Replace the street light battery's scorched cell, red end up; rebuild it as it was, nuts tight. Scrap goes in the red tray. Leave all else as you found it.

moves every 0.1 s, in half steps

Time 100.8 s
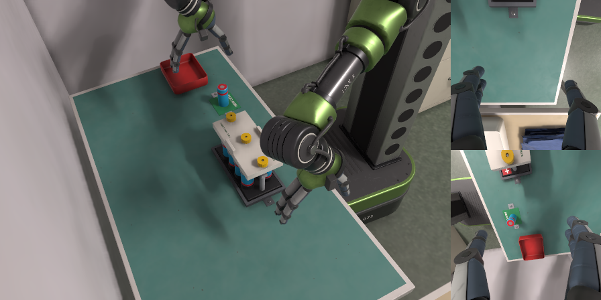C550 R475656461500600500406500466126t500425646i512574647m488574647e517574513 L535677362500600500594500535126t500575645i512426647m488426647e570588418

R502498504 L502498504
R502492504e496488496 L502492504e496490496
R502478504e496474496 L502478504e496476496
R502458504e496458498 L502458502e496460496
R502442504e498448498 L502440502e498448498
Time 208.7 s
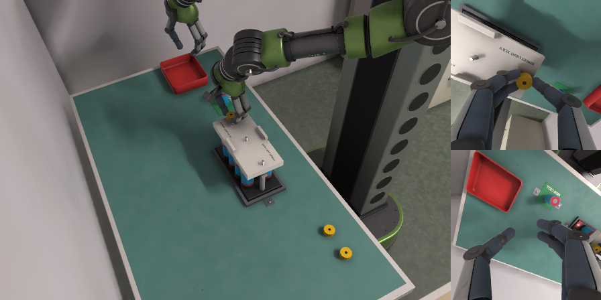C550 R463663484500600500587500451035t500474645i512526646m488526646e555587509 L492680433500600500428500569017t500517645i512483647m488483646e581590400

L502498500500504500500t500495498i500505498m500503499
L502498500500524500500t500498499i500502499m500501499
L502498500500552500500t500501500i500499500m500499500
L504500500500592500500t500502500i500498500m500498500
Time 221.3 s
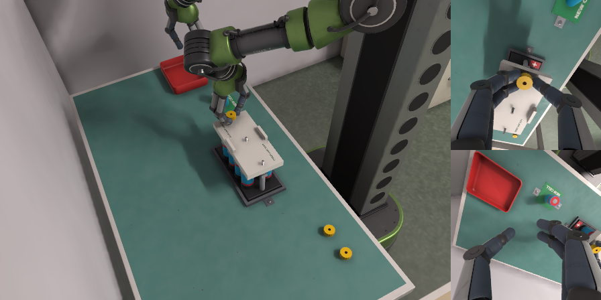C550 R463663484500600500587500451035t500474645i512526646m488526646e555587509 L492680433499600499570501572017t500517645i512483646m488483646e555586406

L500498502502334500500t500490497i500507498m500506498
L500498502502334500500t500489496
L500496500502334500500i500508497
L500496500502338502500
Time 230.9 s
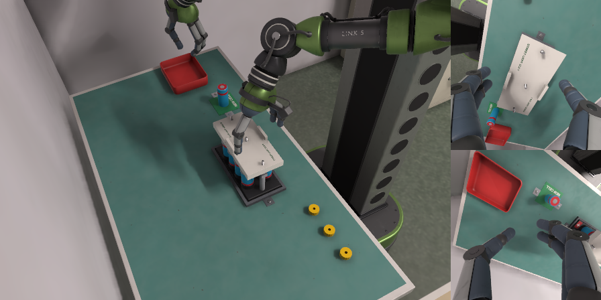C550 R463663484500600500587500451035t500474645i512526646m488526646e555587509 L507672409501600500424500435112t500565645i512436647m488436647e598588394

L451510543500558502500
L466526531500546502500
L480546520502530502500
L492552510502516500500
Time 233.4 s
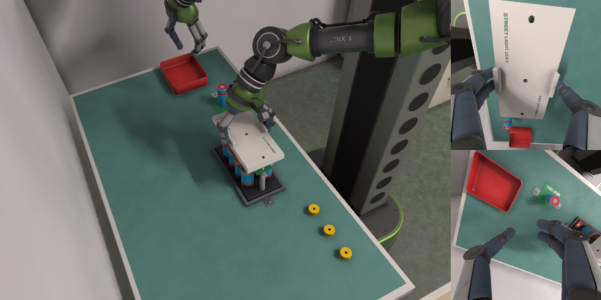C550 R463663484500600500587500451035t500474645i512526646m488526646e555587509 L501677414500600500410500457090t500553645i512446647m488446647e593589396

L500442474500492500500
L501460444498486500500
L499476416500478500500
L496490384500470500500
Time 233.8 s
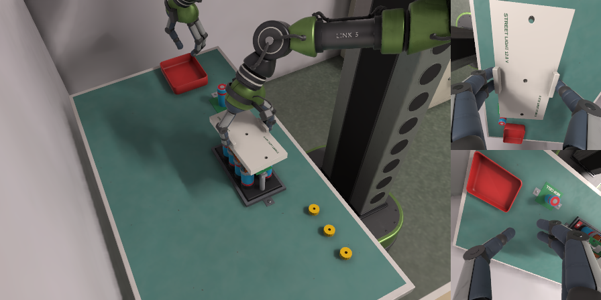C550 R463663484500600500587500451035t500474645i512526646m488526646e555587509 L501669405500600500413500450090t500553645i512446647m488446647e597589396

L494496362500462500500
L494502346498458500500
L496508340498458500500
L496524342498458500500
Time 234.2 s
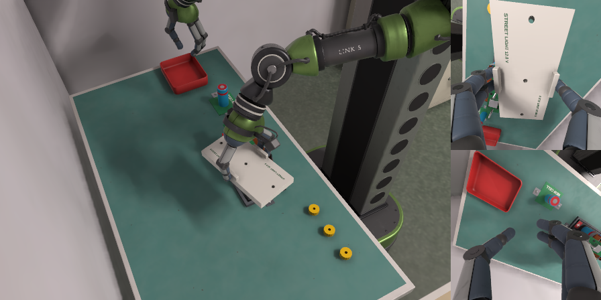C550 R463663484500600500587500451035t500474645i512526646m488526646e555587509 L500670382500600501426501433090t500553645i512446647m488446647e595589401

L496546350498460502500
L498578372498464500500
L498608396498472500500
L499630428498480500500
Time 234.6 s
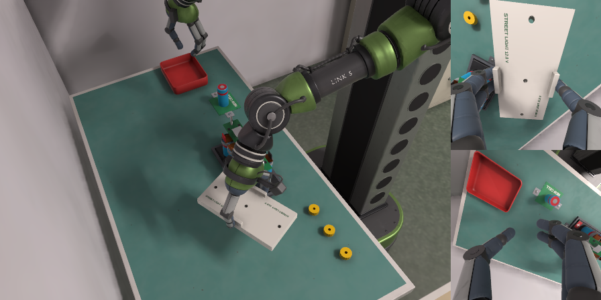C550 R463663484500600500587500451035t500474645i512526646m488526646e555587509 L499680364500600501438501421090t500553645i512446647m488446647e586590401

L501638454
L502628478
L502608492498498502500
L502578500
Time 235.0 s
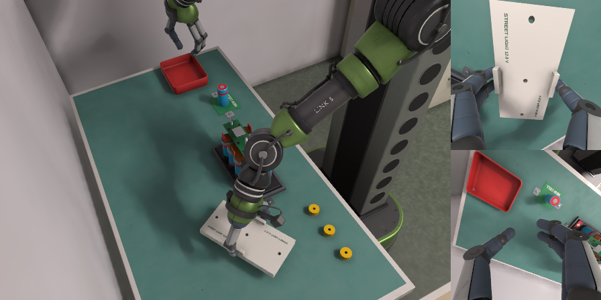C550 R463663484500600500587500451035t500474645i512526646m488526646e555587509 L499702358500600500443500418090t500553645i512446647m488446647e571589396

L502552502
L502530504
L502518502500500500500
L502508502
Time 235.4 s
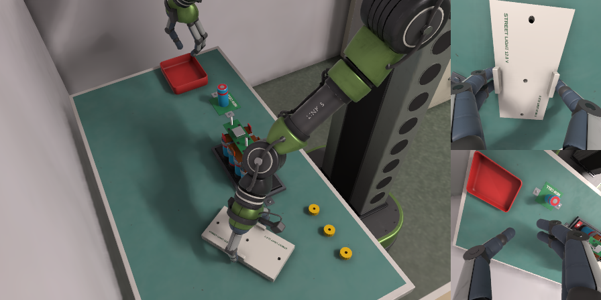C550 R463663484500600500587500451035t500474645i512526646m488526646e555587509 L499707358500600500443500418090t500553645i512446647m488446647e565588394

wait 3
Lt500486500i500511501m500511501
Lt500495500i500504500m500504500
Lt500501500i500499500m500499500
Lt500502500i500498500m500498500
Lt500503500i500497500m500497500
Lt500504500i500496500m500496500
Lt500507500i500495500m500495500
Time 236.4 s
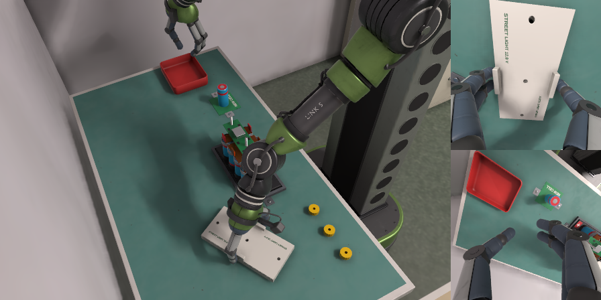C550 R463663484500600500587500451035t500474645i512526646m488526646e555587509 L499708358500600500443500418098t500557645i512442647m488442646e564588394

Lt500505500i500497500m500497500
hold
hold
L500496500
L500482500
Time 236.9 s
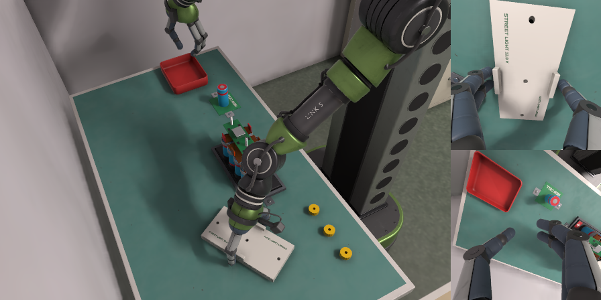C550 R463663484500600500587500451035t500474645i512526646m488526646e555587509 L499708358500600500443500418105t500562645i512439647m488440647e564588394

L502462500500502500500
L502424500500506500500
L502390502500512500500
L502362512500518500500
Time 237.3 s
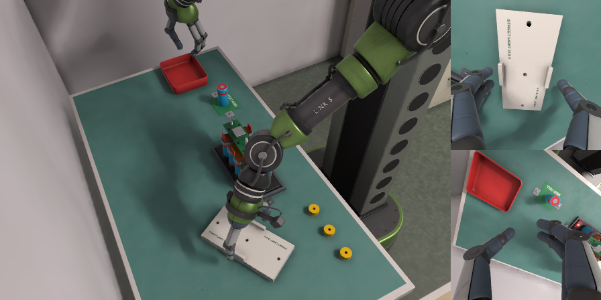C550 R463663484500600500587500451035t500474645i512526646m488526646e555587509 L499699358500600500441500419105t500562645i512439647m488440647e573590397

L504354526500524500500
L505372560500528500500
L507402596500532500500
L508440632500532500500
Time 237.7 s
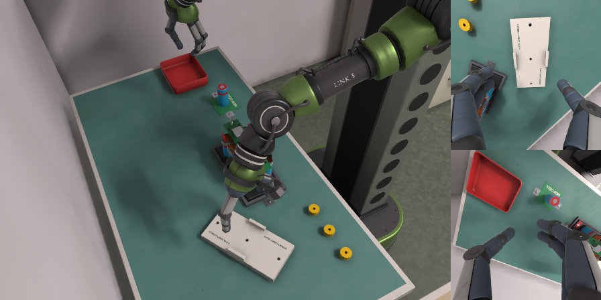C550 R463663484500600500587500451035t500474645i512526646m488526646e555587509 L499679365500600499431499428105t500562645i512439647m488440647e588590402

L510470658500532500500
L511488674502532500500
L511496678502530500500
L511500672502530500500
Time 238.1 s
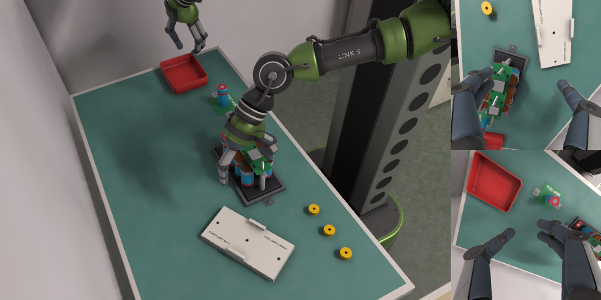C550 R463663484500600500587500451035t500474645i512526646m488526646e555587509 L500675390500600499419499441105t500562645i512439647m488440647e596589400

L512508658502528500500
L508530626502524500500
L505554590502520500500
L503576552502516500500
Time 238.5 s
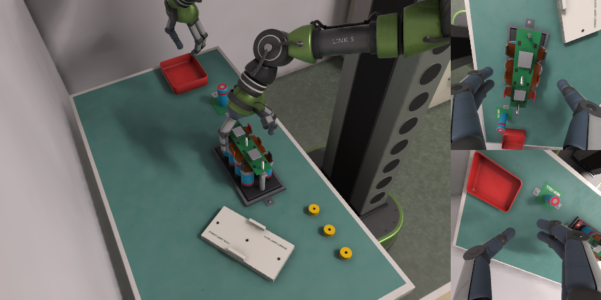C550 R463663484500600500587500451035t500474645i512526646m488526646e555587509 L502678411500600499412499452105t500562645i512439647m488440647e593589396

L502586526502512500500
L502576510
L502558504
L502536500
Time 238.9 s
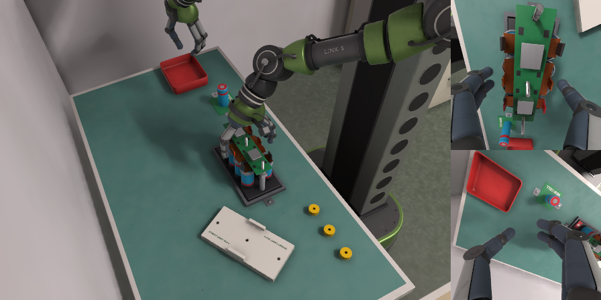C550 R463663484500600500587500451035t500474645i512526646m488526646e555587509 L502690414500600500410500457105t500562645i512439647m488440647e588590398

L502522500
hold
hold
hold
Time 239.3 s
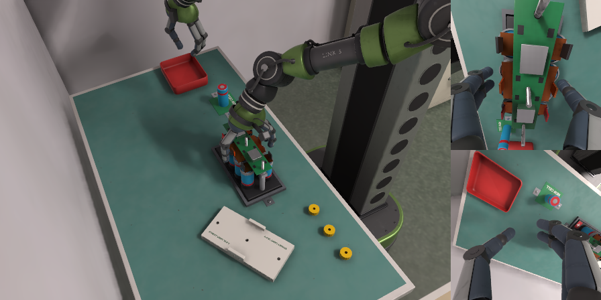C550 R463663484500600500587500451035t500474645i512526646m488526646e555587509 L502693414500600500410500457105t500562645i512439647m488440647e586590398

hold
Lt500495500i500504500m500504500
Lt500487500i500512500m500512500
Lt500487500i500512500m500512500
Lt500487500i500512500m500512500
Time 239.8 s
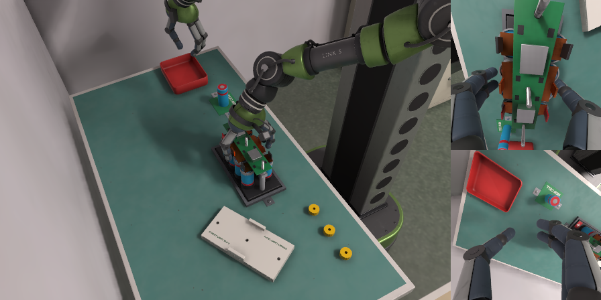C550 R463663484500600500587500451035t500474645i512526646m488526646e555587509 L502693414500600500410500457086t500552645i512449647m488449647e586590398

Lt500497500i500502500m500502500
Lt500492500i500505500m500505500
Lt500487499i500509500m500509500
Lt500482499i500513500m500513500
Lt500484499
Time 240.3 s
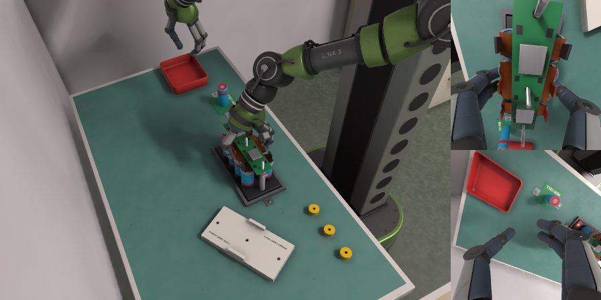C550 R463663484500600500587500451035t500474645i512526646m488526646e555587509 L502693414500600500410500457075t500546645i512454647m488453647e586590398

Lt500481498i500515499m500515499
Lt500482498
Lm500515499
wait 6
L502498500
L502488500
L502476500
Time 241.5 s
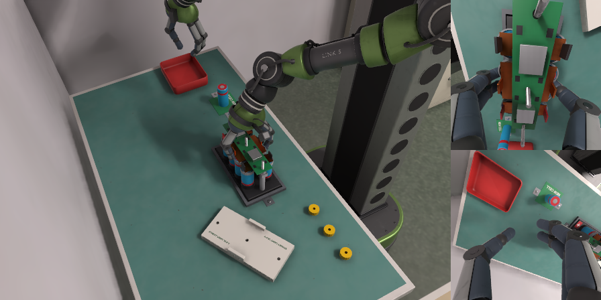C550 R463663484500600500587500451035t500474645i512526646m488526646e555587509 L502693414500600500410500457074t500545645i512454647m488454647e586590398

L502460500
L502446502
L502438502
L502436502
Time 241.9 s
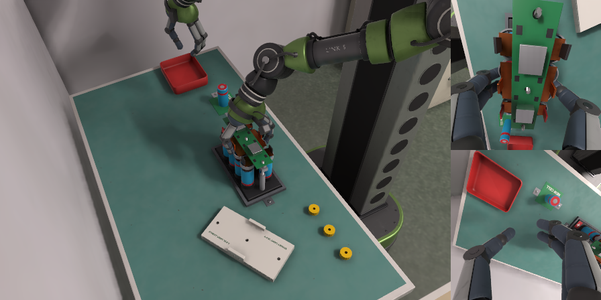C550 R463663484500600500587500451035t500474645i512526646m488526646e555587509 L502687414500600500410500457074t500545645i512454647m488454647e590590397

L502434500
L504434496
L510444484500496500500
L516458470500494500500
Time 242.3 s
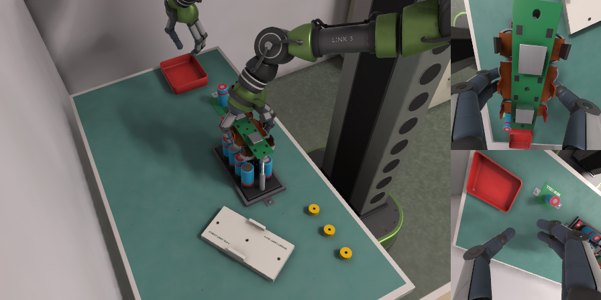C550 R463663484500600500587500451035t500474645i512526646m488526646e555587509 L502676414500600500410500457074t500545645i512454647m488454647e594589396

L525476450500488500500
L533488433500482500500
L541494415500478500500
L550496401500474500500
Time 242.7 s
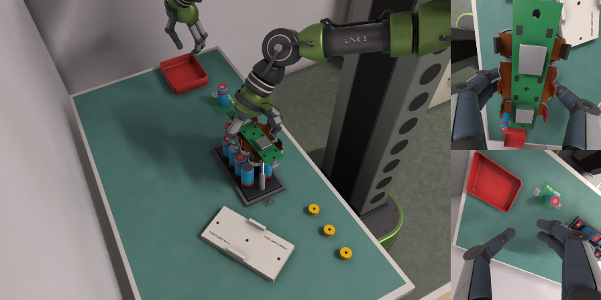C550 R463663484500600500587500451035t500474645i512526646m488526646e555587509 L506674404500600500414500449074t500545645i512454647m488454647e601588396

L554498391498472500500
L558498387498470500500
L558498387498470500500
L558498387498470500500
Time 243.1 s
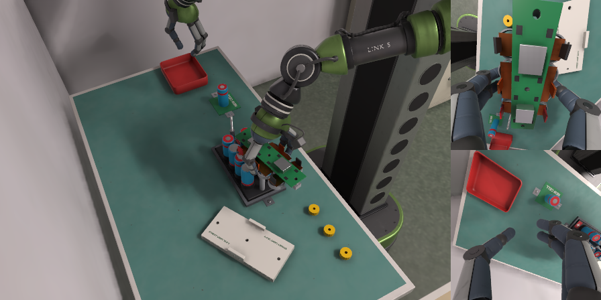C550 R463663484500600500587500451035t500474645i512526646m488526646e555587509 L513673390500600501421500438074t500545645i512454647m488454647e608586401

L556498389498470500500
L552498393498472500500
L545498405498476500500
L539498421498480500500
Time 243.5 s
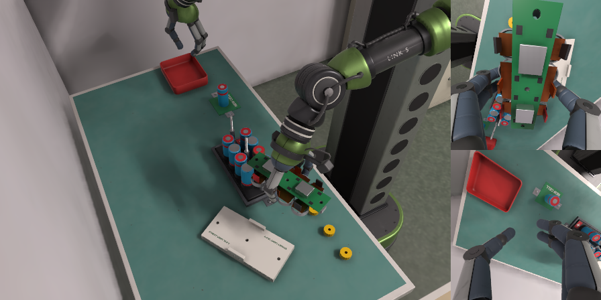C550 R463663484500600500587500451035t500474645i512526646m488526646e555587509 L523674371500600501433501426074t500545645i512454647m488454647e610585410

L531498438498484500500
L523498456498488500500
L514498470
L508498482
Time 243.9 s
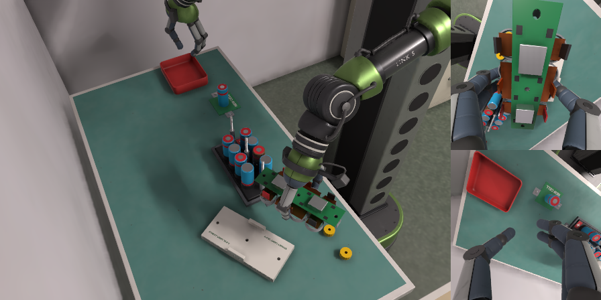C550 R463663484500600500587500451035t500474645i512526646m488526646e555587509 L526674362500600500439500421074t500545645i512454647m488454647e608585414

L506498490
L504498496500498500500
hold
hold
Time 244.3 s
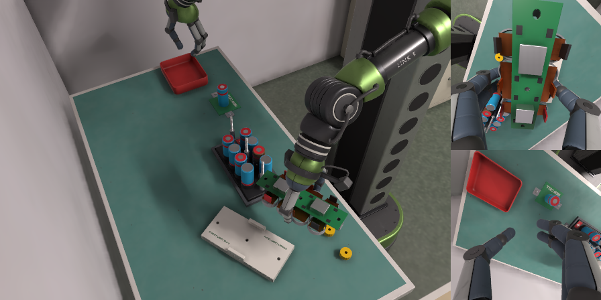C550 R463663484500600500587500451035t500474645i512526646m488526646e555587509 L527674361500600500439500420074t500545645i512454647m488454647e607585415

hold
R508500488500494500500
R518502470500486500500
R537504443500472500500
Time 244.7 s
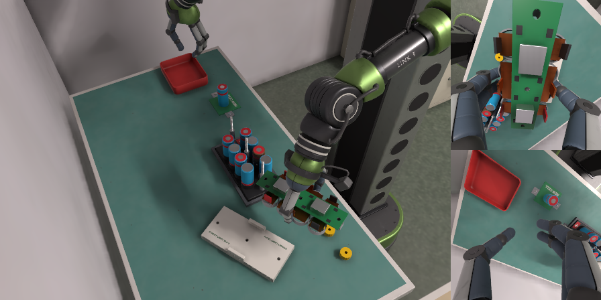C550 R465663481500600500589500454035t500474645i512526646m488526646e555587510 L527674361500600500440500420074t500545645i512454647m488454647e607585415

R553506417500460500500
R572508391500446500500
R584510373498436500500
R594510361498430500500
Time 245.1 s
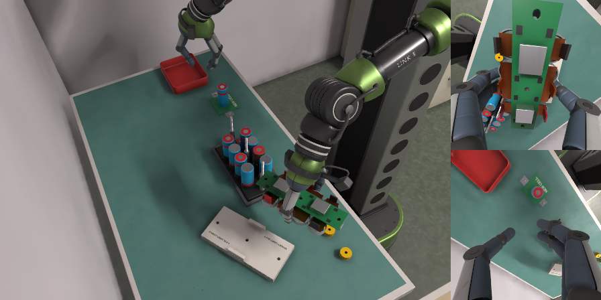C550 R473664467500600501597501476035t500474645i512526646m488526646e554586517 L527674361500600500440500420074t500545645i512454647m488454647e607585415

R596512355498428500500
R598510352498426498500
R598510352498426498500
R598510352498426498500
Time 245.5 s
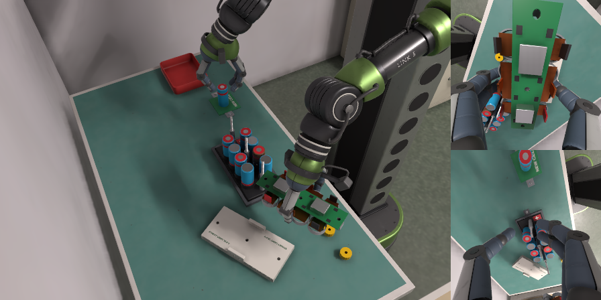C550 R489666442499600501598500519035t500474645i512526646m488526646e545587520 L527674361500600500440500420074t500545645i512454647m488454647e607585415

R598510352498428498500
R594510357498430498500
R588512369498436498500
R572520393498448498500
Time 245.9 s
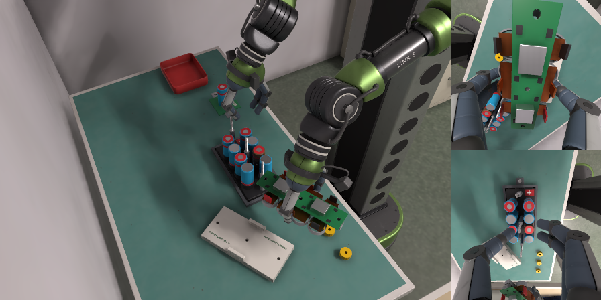C550 R503668421499600500585500553035t500474645i512526646m488526646e537589513 L527674361500600500440500420074t500545645i512454647m488454647e607585415

R553528421498460500500
R533534453
R516532476498486500500
R506524490
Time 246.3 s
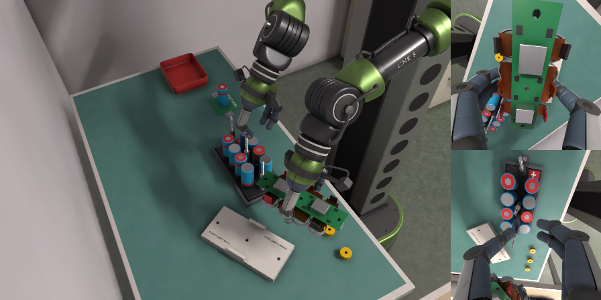C550 R508672413499600500577501564035t500474645i512526646m488526646e535590505 L527674361500600500440500420074t500545645i512454647m488454647e607585415

R502516498
R502510500
hold
hold
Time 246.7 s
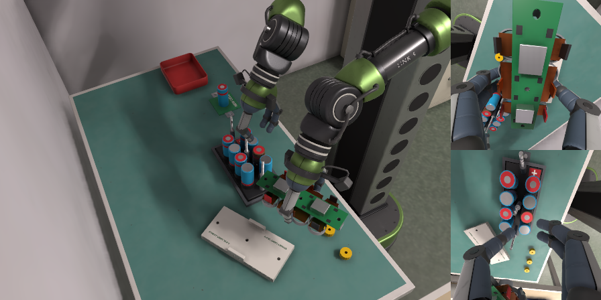C550 R509675412500600500576501565035t500474645i512526646m488526646e534590504 L527674361500600500440500420074t500545645i512454647m488454647e607585415

hold
hold
R502512502
R502528502
R504550502
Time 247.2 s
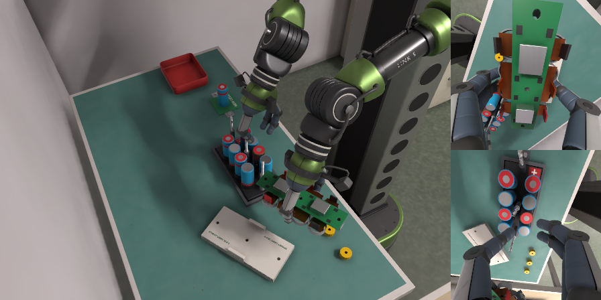C550 R509677412500600499576501565035t500474645i512526646m488526646e534590504 L527674361500600500440500420074t500545645i512454647m488454647e607585415

R504566502
R502572502
R502570504
R502554502
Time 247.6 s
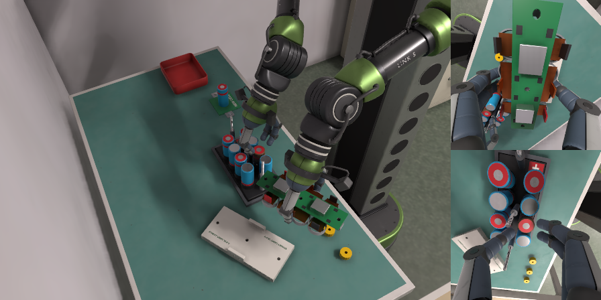C550 R509687413500600500576500565035t500474645i512526646m488526646e534590499 L527674361500600500440500420074t500545645i512454647m488454647e607585415

R500540502
R500524502500500500500
R500514502
R502508502
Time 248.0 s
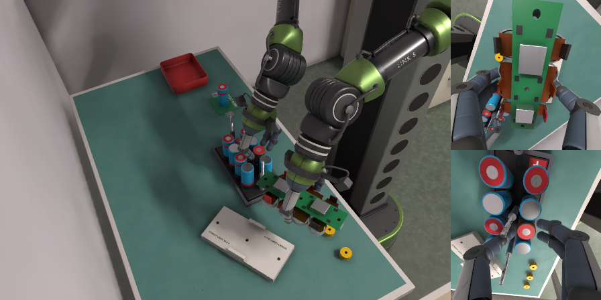C550 R509692413500600500576500565035t500474645i512526646m488526646e533590496 L527674361500600500440500420074t500545645i512454647m488454647e607585415

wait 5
R500498502
hold
hold
R500498502
hold
hold
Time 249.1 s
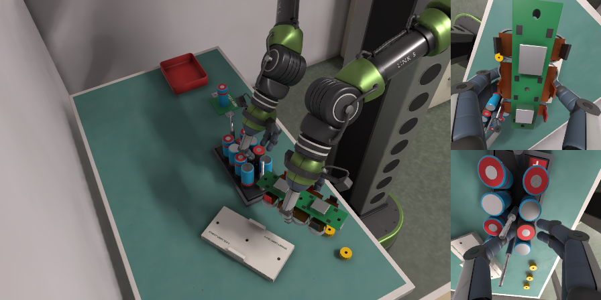C550 R509692413500600500576500565035t500474645i512526646m488526646e533590496 L527674361500600500440500420074t500545645i512454647m488454647e607585415

Rt500504500i500496500m500496500
R500500502t500505500
Ri500496500m500496500
Rt500505500i500496500m500496500
Rt500501500i500500501m500500501
